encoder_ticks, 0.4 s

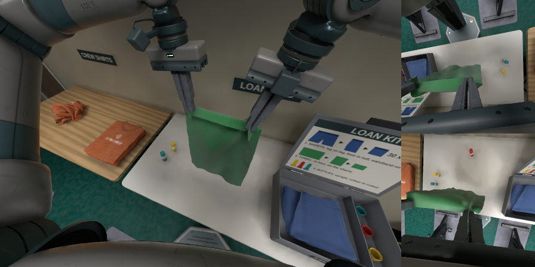R joints 109 36 -73 130 -64 92 -65, 404 -96 565, 5 15 -99, -27 -95 -16, 4. L joints 110 33 -79 119 -63 92 74, 453 82 566, -3 -15 -99, 27 95 -15, 4. Torso joints 898. Base. Head 7 49. Camera 134 9 820, 65 8 -75, 12 -99 0
3294,2452,1218,3525,1325,3099,1305,4,3304,2427,1144,3396,1336,3093,2886,4,898,0,0,2048,2127,2603

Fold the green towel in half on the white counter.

3307,2468,1242,3584,1368,3092,1342,0,3320,2418,1154,3461,1359,3068,2971,0,898,0,0,2048,2127,2602
